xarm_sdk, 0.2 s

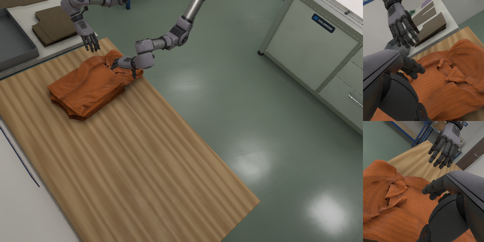R 556 -135 177, 2 14 -99, 10 98 14, 96, tips 15 -12 123, 26 106 124, 5 107 125, -16 107 121, -40 102 103. L 556 141 179, 2 -14 -99, -11 98 -14, 96, tips 15 12 123, 26 -105 124, 5 -106 125, -16 -107 121, -40 -101 104. Base. Camera 1292 894 1362, -50 -24 -84, -63 76 16
right.set_servo_cartesian([556.5, -134.8, 176.6, 171.8, 0.1, 174.1])
right.set_gripper_position(850)
right.move_thumb(15.0, -12.4, 122.9)
right.move_index(26.0, 105.9, 124.2)
right.move_middle(5.0, 106.7, 125.5)
right.move_ring(-16.2, 106.9, 121.2)
right.move_little(-39.8, 102.5, 102.9)
left.set_servo_cartesian([556.5, 141.1, 178.8, -171.9, 0.3, -173.7])
left.set_gripper_position(850)
left.move_thumb(15.1, 11.9, 123.1)
left.move_index(25.9, -105.4, 124.4)
left.move_middle(5.0, -106.2, 125.5)
left.move_ring(-16.2, -106.8, 121.2)
left.move_little(-39.6, -101.3, 103.6)
base.move(0.0, 0.0, 0.0)

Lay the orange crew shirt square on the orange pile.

right.set_servo_cartesian([554.1, -134.6, 175.4, 171.8, -0.1, 174.1])
right.move_thumb(14.8, -12.5, 123.4)
right.move_middle(5.0, 106.8, 125.1)
right.move_ring(-16.1, 106.7, 121.2)
right.move_little(-40.3, 103.1, 102.5)
left.set_servo_cartesian([554.0, 141.1, 177.7, -172.0, 0.3, -173.6])
left.move_thumb(15.0, 12.1, 123.2)
left.move_index(26.1, -105.2, 124.4)
left.move_middle(5.0, -105.9, 125.1)
left.move_ring(-16.1, -106.7, 121.2)
left.move_little(-39.8, -102.0, 103.0)
base.move(-27.7, 0.0, 0.0)
